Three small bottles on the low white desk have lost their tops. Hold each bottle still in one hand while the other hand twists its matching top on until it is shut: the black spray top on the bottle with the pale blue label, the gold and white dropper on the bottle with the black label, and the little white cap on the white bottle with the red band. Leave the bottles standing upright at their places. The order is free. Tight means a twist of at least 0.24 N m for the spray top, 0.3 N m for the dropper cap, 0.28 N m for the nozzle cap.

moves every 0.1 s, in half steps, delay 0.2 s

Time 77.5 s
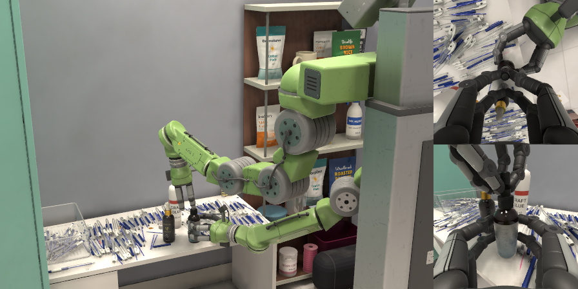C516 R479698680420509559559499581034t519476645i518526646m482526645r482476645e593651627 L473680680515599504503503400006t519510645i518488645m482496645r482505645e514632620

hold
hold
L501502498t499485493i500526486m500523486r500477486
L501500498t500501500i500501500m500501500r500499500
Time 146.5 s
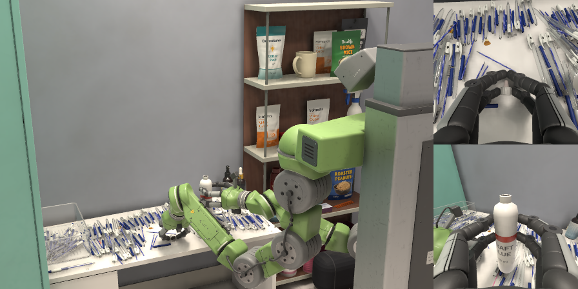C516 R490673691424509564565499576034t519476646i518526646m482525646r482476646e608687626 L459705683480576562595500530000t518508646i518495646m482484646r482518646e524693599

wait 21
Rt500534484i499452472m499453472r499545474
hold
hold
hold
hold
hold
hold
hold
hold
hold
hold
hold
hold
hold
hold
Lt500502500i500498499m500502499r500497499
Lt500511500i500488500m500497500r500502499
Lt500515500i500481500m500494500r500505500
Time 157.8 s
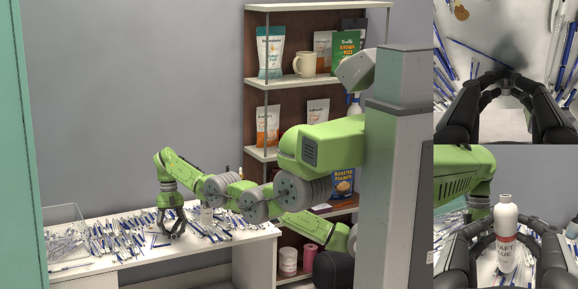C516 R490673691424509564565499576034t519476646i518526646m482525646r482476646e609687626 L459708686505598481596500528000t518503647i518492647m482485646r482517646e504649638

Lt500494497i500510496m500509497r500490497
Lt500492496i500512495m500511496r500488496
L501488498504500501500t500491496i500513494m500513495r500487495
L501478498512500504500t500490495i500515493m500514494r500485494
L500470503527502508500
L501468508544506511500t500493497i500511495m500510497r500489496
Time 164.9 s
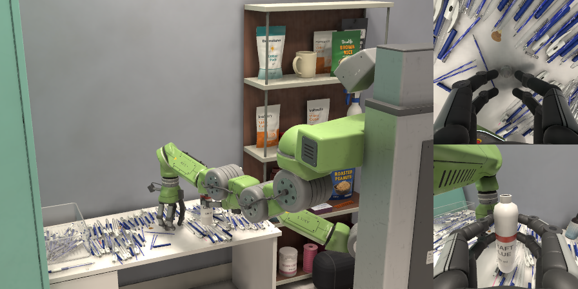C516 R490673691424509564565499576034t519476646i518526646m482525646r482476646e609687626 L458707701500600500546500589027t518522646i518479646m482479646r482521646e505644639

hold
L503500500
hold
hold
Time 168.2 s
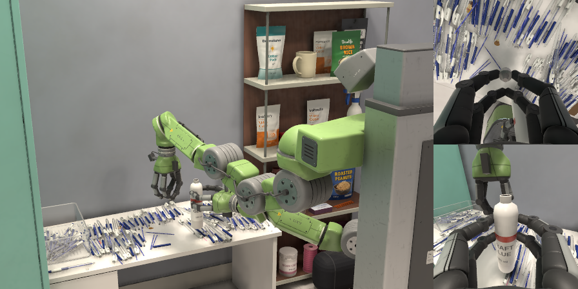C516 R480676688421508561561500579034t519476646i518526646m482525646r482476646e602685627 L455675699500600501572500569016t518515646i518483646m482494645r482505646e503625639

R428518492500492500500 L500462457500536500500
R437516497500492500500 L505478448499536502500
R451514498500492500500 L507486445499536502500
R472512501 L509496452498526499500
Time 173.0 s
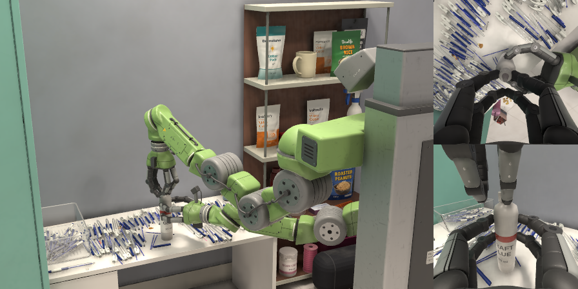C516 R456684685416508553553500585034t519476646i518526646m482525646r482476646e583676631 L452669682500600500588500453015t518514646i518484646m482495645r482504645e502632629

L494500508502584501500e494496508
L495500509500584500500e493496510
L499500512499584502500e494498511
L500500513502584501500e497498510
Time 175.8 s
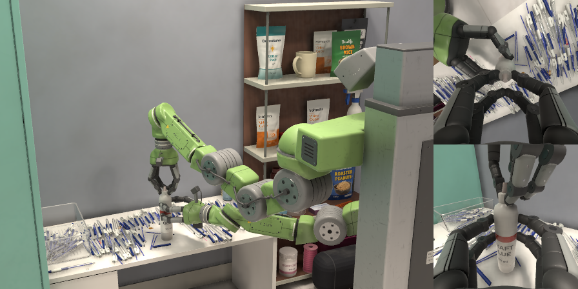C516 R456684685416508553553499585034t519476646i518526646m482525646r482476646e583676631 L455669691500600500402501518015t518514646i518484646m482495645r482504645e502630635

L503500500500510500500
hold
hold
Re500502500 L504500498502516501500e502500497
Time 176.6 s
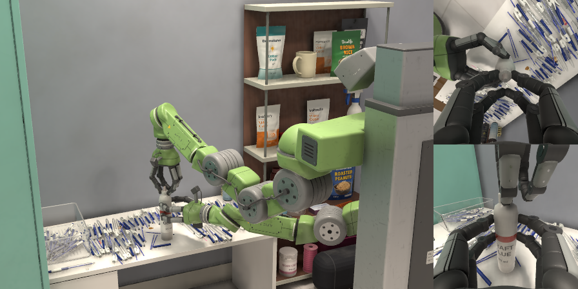C516 R456684685416508553553500585034t519476646i518526646m482525646r482476646e583676631 L456669690500600500411500546015t518514646i518483646m482495645r482504645e503630634

L506500495500538500500e504500495
L505500496500526500500e501502498
hold
hold
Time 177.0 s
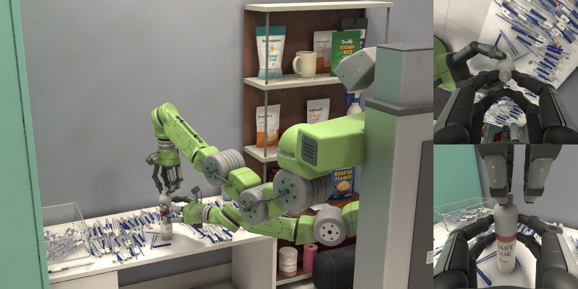C516 R456684685416508553554500584034t519476646i518526646m482525646r482476646e583676631 L457669689500600499427501568015t519514646i518484646m482495645r482504645e504630634

Lt500481491i499529486m500526484r500474484
Lt500493498i500511497m500509496r500491496
Lt500501500i500500501m500499500r500501500
Lt500501500i500499500m500499500
Lt500502499i500499499m500499499r500501499
Li500499499m500499499r500501499
Lt499506500i500495500m500493500r500507500
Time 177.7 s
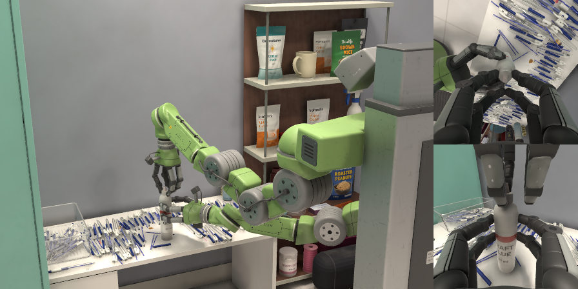C516 R456684685416508553553500584034t519476646i518526646m482525646r482476646e583676631 L457669689500600499428500570019t519516646i518481647m482493646r482506646e504631634

Lt499509501i500491500m500486501r500515501
Lt500507501i500493500m500487501r500515501
Lt500502501i500498500m500491501
L501496498500498500500t500499500i500502500
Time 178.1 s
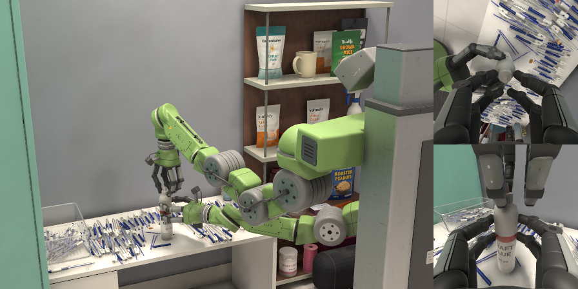C516 R456684685416508553553500585034t519476646i518526646m482525646r482476646e584676631 L457669689500600499428501570029t518522646i518477646m482486645r482513646e504631634

L500488500500488500500i500503500m500498500
L499480502500474500500
L498476503502448501500m500499500
L492480504500426503500
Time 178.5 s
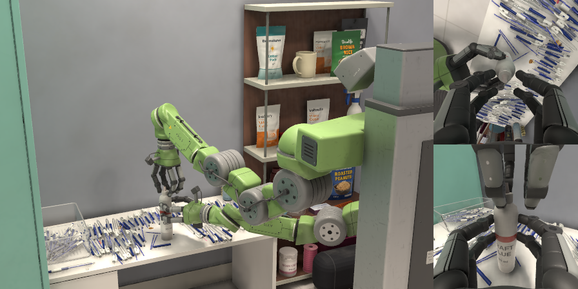C516 R456684685416508553553500585034t519476646i518526646m482525646r482476646e584676631 L457669690500600499426501567033t518524646i518475646m482478646r482523646e504630634

L489486504500408500500e491480505
L486494502500400500500e487492507
L486498499500396500500e486498505
L486498495500394500500e489496501
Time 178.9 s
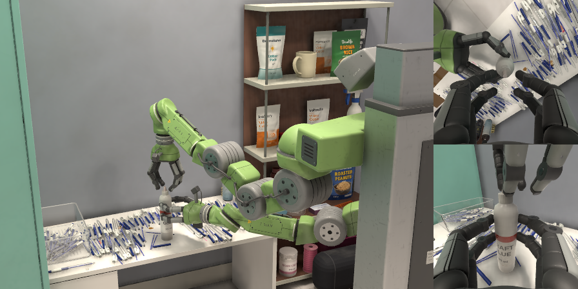C516 R456684685416508553553500585034t519476646i518526646m482525646r482476646e584676631 L455665691500600500403500526032t518524646i518476646m482477646r482523646e503624634

L488496493500394500500e490496500
L489498491500398500500e491500498
L492498491500414500500e494500498
L495498491500434500500e495504496
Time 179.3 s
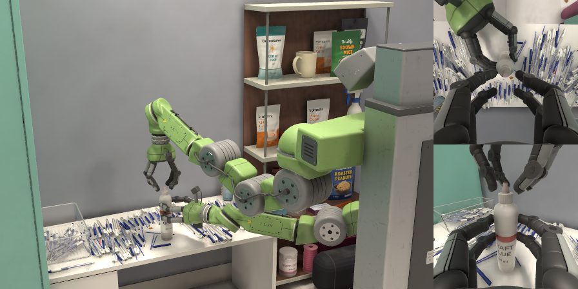C516 R456684685416508553553500585034t519476646i518526646m482525646r482476646e584676631 L452665690501600500412500453032t518524646i518476646m482477646r482523646e501623634

L498498493499462502500
hold
hold
hold
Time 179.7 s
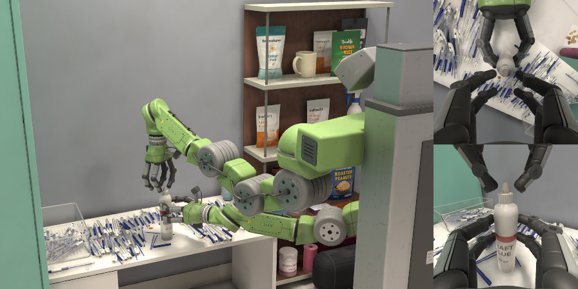C516 R456684685416508553553500585034t519476646i518526646m482525646r482476646e584676631 L450665689501600500443500418032t518524646i518476646m482477646r482523646e500623634

L504498498t500496500i500504500m500504500r500496500
hold
L504498498t500496500i500504500m500504500
Lt500496500i500504500m500504500r500496500
Lt500496500i500504500m500504500r500496500
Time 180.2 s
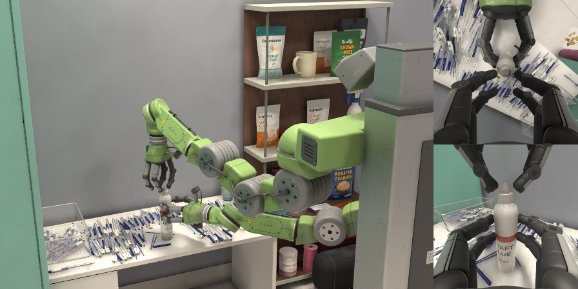C516 R456684685416508553553500585034t519476646i518526646m482525646r482476646e584676631 L450665689500600500444500417026t518521646i518479646m482479646r482521646e500623634

Lt500496500i500504500m500504500r500496500
Lt500496500i500504500m500504500r500496500
Lt500496500i500504500m500504500r500496500
Lt500496500i500504500m500504500r500496500
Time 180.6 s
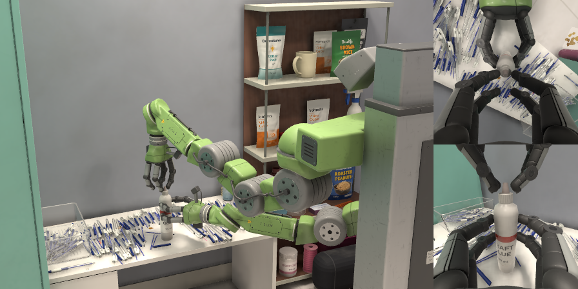C516 R456684685416508553553500585034t519476646i518526646m482525646r482476646e584676631 L450665689500600499444500417017t518516646i518483646m482484646r482516646e500623634

Lt500496500i500504500m500504500r500496500
Lt500496500i500504500m500504500r500496500
Lt500501500i500499500m500504500r500496500
Lt500501500m500504500r500496500
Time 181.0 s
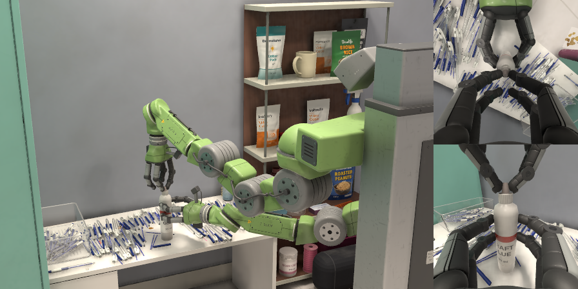C516 R456684685416508553553500585034t519476646i518526646m482525646r482476646e584676631 L450665689500600500444500417008t518511646i518487647m482488646r482512646e500623634

Lm500505500r500496500
Lr500496500
Lt500493497i500511496m500509496r500491496
Lt500480490i500529485m500527483r500473484
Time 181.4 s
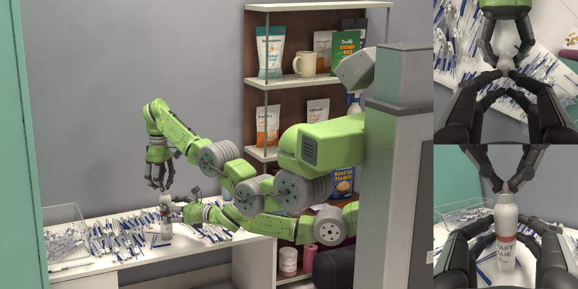C516 R456684685416508553553500585034t519476646i518526646m482525646r482476646e584676631 L450665689500600499444500417009t518512647i518486647m482493647r482508646e500623634

Lt500498499i500504499m500505498r500496498
Lt500486493i500522489m500522488r500478488
Lt500475485i500538475m500537474r500463474
Lt500469479i500545466m500544463r500456464
Li500545465r500457464
L501498498500500500500m500543464
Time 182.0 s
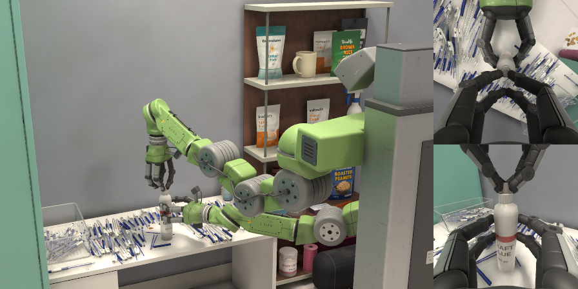C516 R456684685416508553553500585034t519476646i518526646m482525646r482476646e584676631 L450665689500600500444500417006t518509645i518487647m482495646r482505646e500624634

Lt500471481i500546465
hold
hold
hold
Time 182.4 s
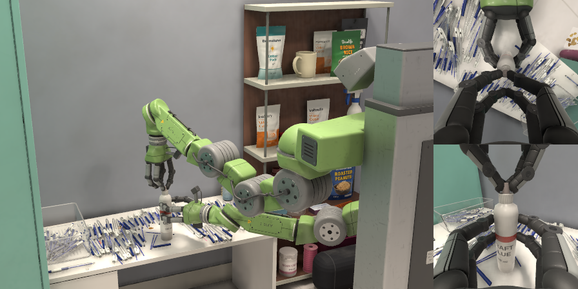C516 R456684685416508553553500585034t519476646i518526646m482525646r482476646e583676631 L450665689501600500444501417005t518508645i518487647m482496646r482505645e500623634

hold
L502498497
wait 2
L502498497
hold
Rm500454474r500546473
L502504497
L501512498
L501518498
L501526498
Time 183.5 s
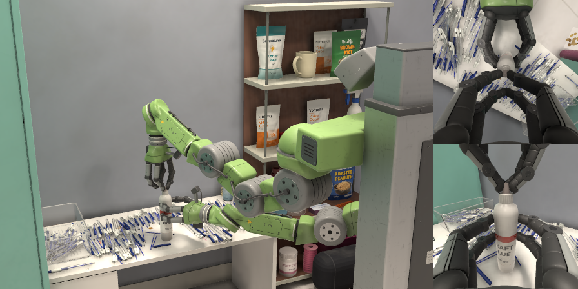C516 R456684685416508553553500585034t519476646i518526646m482525646r482476646e584676631 L450665688501600501444501417005t518508645i518487647m482496646r482505645e500624633

L502534497497502500500
L504538498497506500500
L504540501496516502500
L503542502496524502500
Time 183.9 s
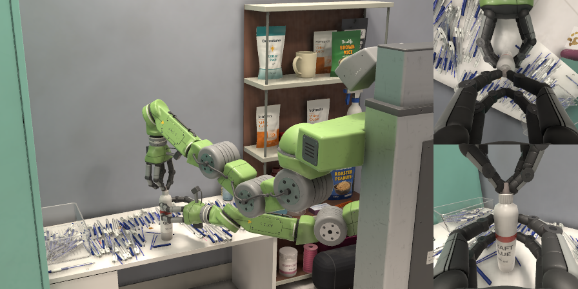C516 R457684685416508553553500585034t519476646i518526646m482525646r482476646e583676631 L450666688501600501444502417005t519507644i518486647m482496646r482505645e500625633

L505542504496532502500
L506542502496538502500
L509542502496540502500
L507542500496542502500
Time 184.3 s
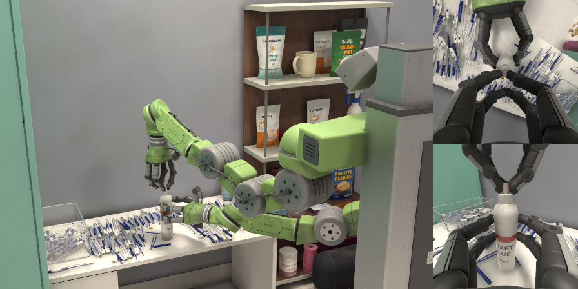C516 R457684685416508553554500584034t519476646i518526646m482525646r482476646e583676631 L451666689501600502432502426005t519507644i518486647m482496646r482505645e500625634

L507542500496540502500
L507542500496536502500
L507542498496524502500
L505542496
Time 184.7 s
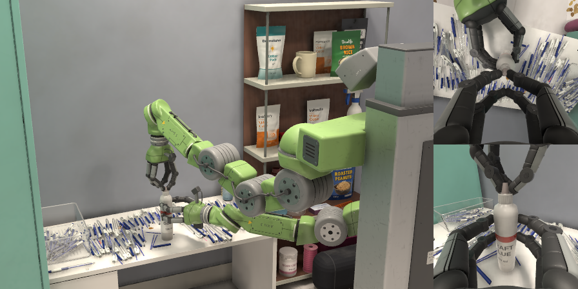C516 R457684685416508554554499584034t519476646i518526646m482525646r482476646e583677631 L452666690501600501415501447005t520507644i518486647m482496646r482505645e500626635

hold
hold
L504520495497502500500t498475484i500542470m500538469r500462470
L504500495t499492495i500524487m500518488r500482488
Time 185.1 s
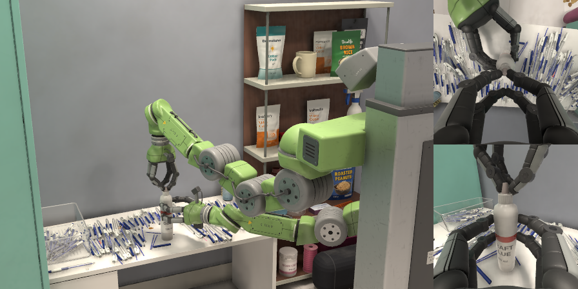C516 R457684685416508554554499584034t519476646i518526646m482525646r482476646e584677631 L452666690501600501411501455005t520507644i518486646m482496646r482505645e500627635

L502496497t499512501i500498498m500489499r500510499
L502494497t499518502i500488500m500479501r500521501
L504490498500500503500t499519503i500484501m500480502
L503488500t499511502
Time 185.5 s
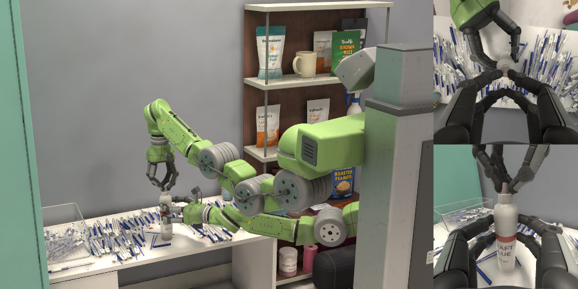C516 R456684685416508554554499584034t519476646i518526646m482525646r482476646e583677631 L452666690502600500411501455007t520510644i518487646m482494645r482506644e500625635

L503486500503500502500t499503501i500495501
L503482500505500504500t499499500
L501476498508500503500i500501500
L498472499508500503500
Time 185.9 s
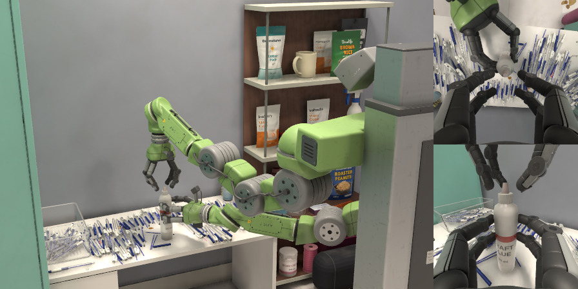C516 R456684685416508553553500585034t519476646i518526646m482525646r482476646e584676631 L452664690500600500411500455039t519527647i518473647m482475646r482525646e501625635

L491468495508502509500
L484466495509502515500
R503492500 L472466491511500519500
R503484502e499500502 L466464489511500519500e494506488
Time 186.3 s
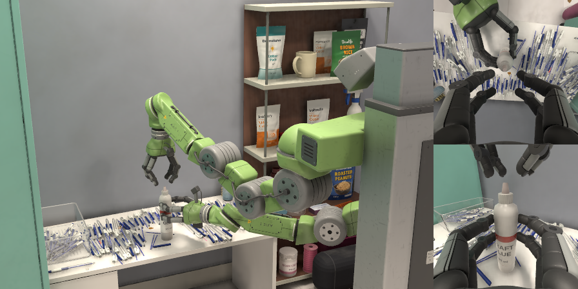C516 R456684685416508553553500585034t519476646i518526646m482525646r482476646e584676631 L451660690498600505411500455037t518526647i518473647m482475646r482526646e501624633

R504476508500502500500 L463468489508500516500
R506474515 L463470492506502512500
R509476527500504500500 L460472492504502511500
R512484540500506500500 L459472491503500512500
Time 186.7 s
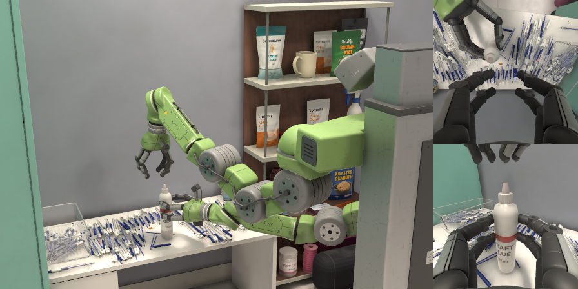C516 R457682686416509554554500584034t519476646i518526646m482525646r482476646e584676631 L444652688485598513411492455037t518526647i518473647m482475646r482526646e501626631

R517486551500508500500 L460474492503500512500
R517490556499508502500 L459476494504502511500
R517496556499508502500 L455476493504502511500
R515502552500508500500 L455480493504500511500
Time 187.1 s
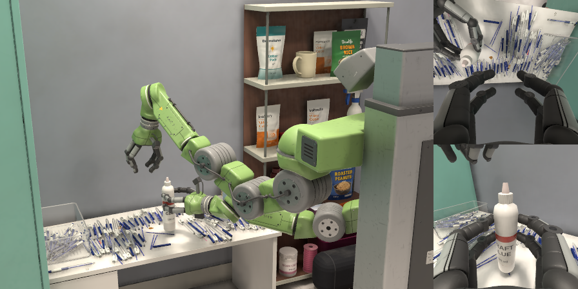C516 R459678693418509557557499582034t519476646i518526646m482525646r482476646e583674634 L435647687478596515411486456037t518526647i518473647m482475647r482526646e497624631

R514510544500508500500 L472486496
R512510534500508500500
R507514520 L501498498500500503500
R504514511
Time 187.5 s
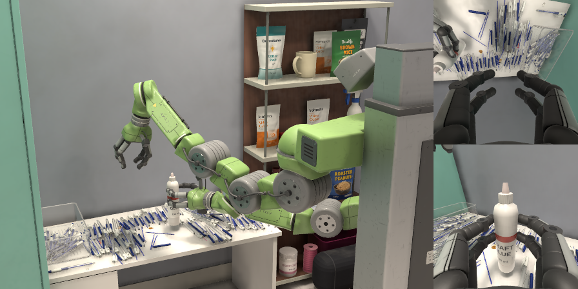C516 R461679704421509561561500579034t519476646i518526646m482525646r482476646e583673638 L426643686472594517412482456037t518526647i518474647m482475647r482526646e493622630

R505516504 L504498498
R504512501
R503508500
R500504500
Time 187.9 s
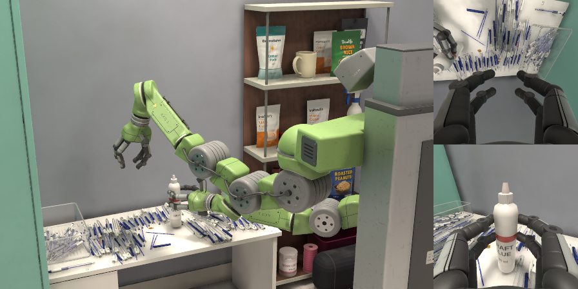C516 R462682707423509563563500578034t519476646i518526646m482525646r482476646e582673639 L426643686471594518412481456037t518526647i518474647m482475647r482526646e493623630

hold
hold
hold
Rt500519493i500473490m500474491r500526490
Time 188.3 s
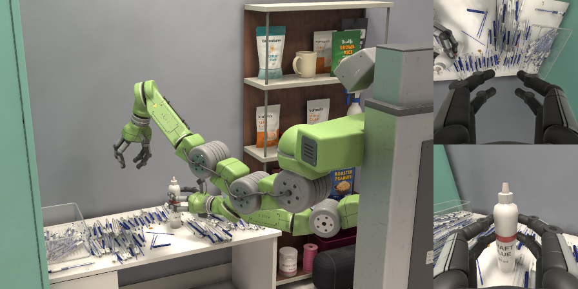C516 R462684708423509563563500578034t519476646i518526646m482525646r482476646e582674639 L426643686471594518412481456037t518526647i518474647m482475647r482526646e494623630

Rt500501500i500499500m500499500r500501500
Rt500499500i500501500m500501500r500499500
Rt500498500i500501500r500499500
Rt500498500i500501500m500501500r500499500
Rt500498500i500501500m500501500r500498500
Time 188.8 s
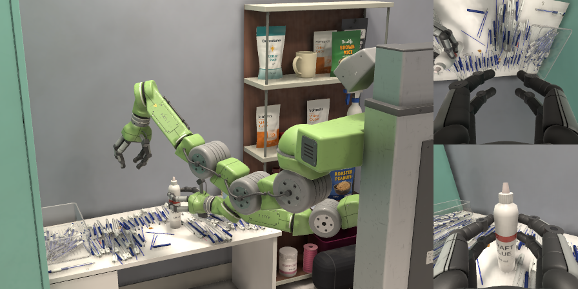C516 R462684708423509563563500578037t519475647i518528646m482527647r482475646e582674639 L426643686471594518412481456037t518526647i518474647m482475647r482526646e494623630

Rt500491500i500508500m500508500r500491500
Rt500487500i500513500m500513500r500485500
Ri500510500r500488500
Ri500506500
hold
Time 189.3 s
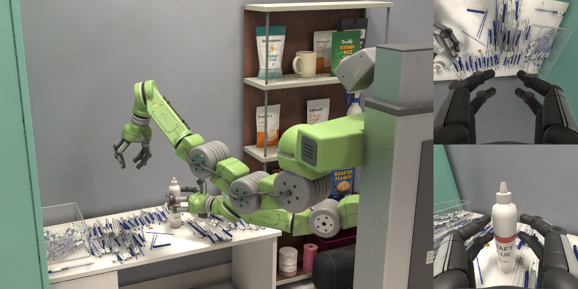C516 R462684708423509563563500578054t519465647i518535647m482534647r482466646e582674639 L426643686471594518412481456037t518526647i518474647m482475647r482526646e494623630

hold
hold
hold
hold
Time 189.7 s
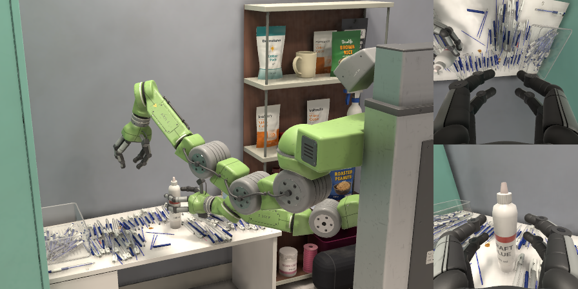C516 R462684708423509563563500578065t519459647i518541647m482541647r482459646e582674639 L426643686471594518412481456037t518526647i518474647m482475646r482526646e494623630

hold
hold
hold
hold
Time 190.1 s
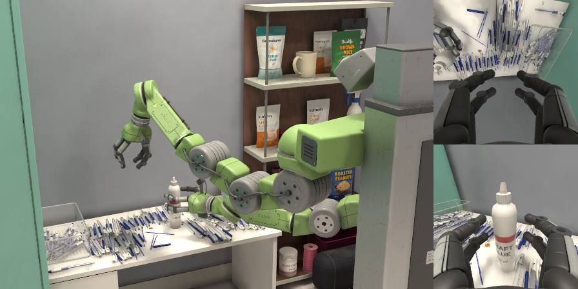C516 R462684708423509563563500578065t519459647i518541647m482541647r482459646e582674639 L426643686471594518412481456037t518526647i518474647m482475647r482526646e494623630

hold
R505498496
R512496491
R523494483
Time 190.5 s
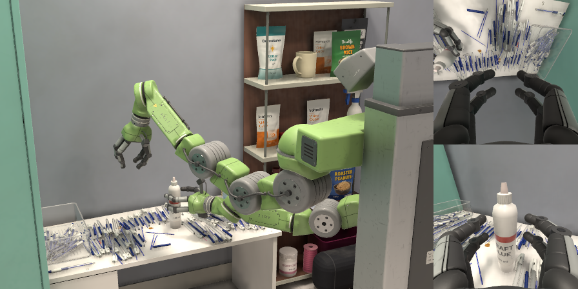C516 R462684708423509563563500578065t519459647i518541647m482541647r482459646e582674639 L426643686471594518412481456037t518526647i518474647m482475647r482526646e494623630

R534490473
R545486464
R552482459
R554482459
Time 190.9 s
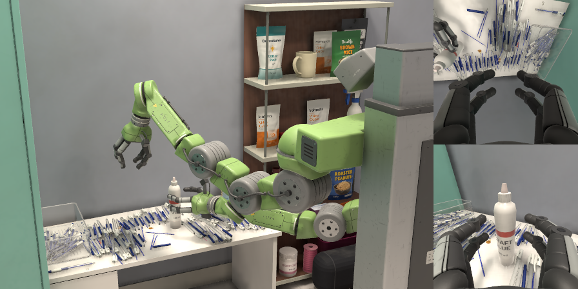C516 R466684704423509563563500578065t519459647i518541647m482541647r482459646e587677637 L426643686471594518412481456037t518526647i518474647m482475646r482526646e494623630

R553482460
R552480465
R553480467
R553478467
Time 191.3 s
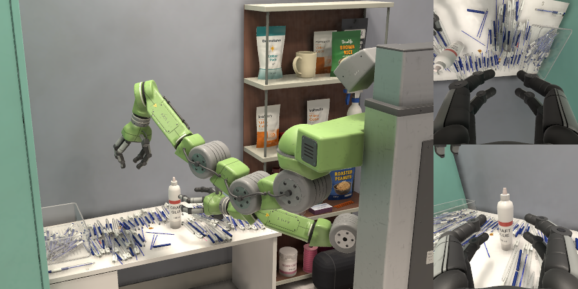C516 R477680696422509562563500578065t519459647i518541647m482541647r482459646e597683631 L426643686471594518412481456037t518526647i518474647m482475647r482526646e494623630

R553478467
R541482476
R521490489
R507496498
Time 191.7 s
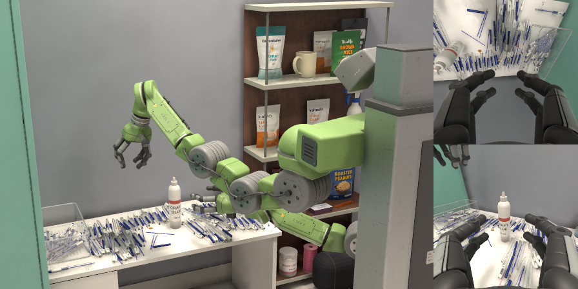C516 R487676689422509562563500578065t519459647i518541647m482541647r482459646e607687626 L426643686471594518412481456037t518526647i518474647m482475647r482526646e494623630

hold
hold
hold
hold
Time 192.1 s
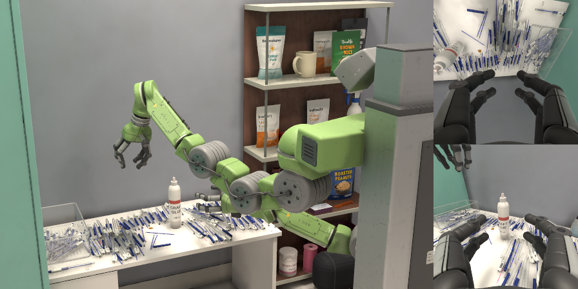C516 R490675688423509563563500578065t519459647i518541647m482541647r482459646e610688625 L426643686471594518412481456037t518526647i518474647m482475647r482526646e493623630

R502498501
hold
hold
hold
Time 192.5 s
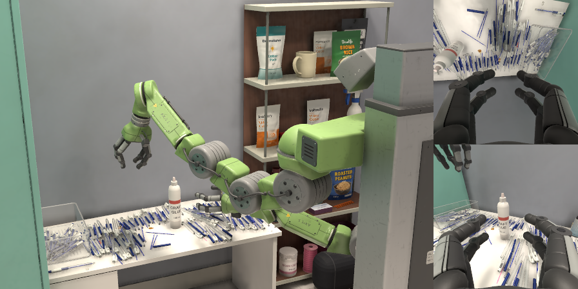C516 R490675688423509563563500578065t519459647i518541647m482541647r482459646e610688625 L426643686471594518412481456037t518526647i518474647m482475647r482526646e494623630

hold
hold
hold
hold
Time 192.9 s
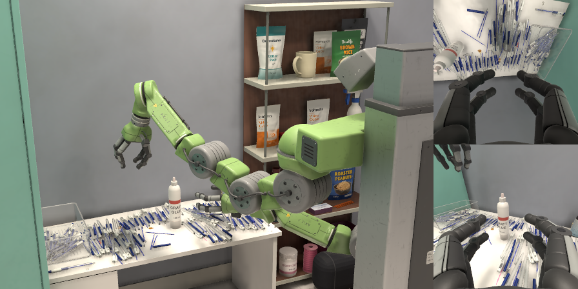C516 R490675688423509563563500578065t519459647i518541647m482541647r482459646e610688625 L426643686471594518412481456037t518526647i518474647m482475647r482526646e494623630

done
